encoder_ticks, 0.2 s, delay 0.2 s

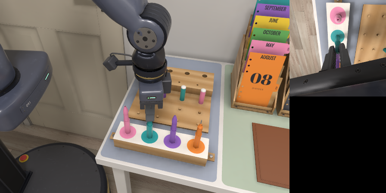R joints 7 43 91 0 46 164, 504 -56 122, 0 0 -100, -14 99 0, 12. Torso joints 545. Base. Camera 535 -436 537, -8 72 -69, 100 10 -2
2131,2538,3084,2050,2571,3918,12,545,0,0,2048

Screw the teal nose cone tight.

2131,2539,3083,2047,2572,3547,27,545,0,0,2048
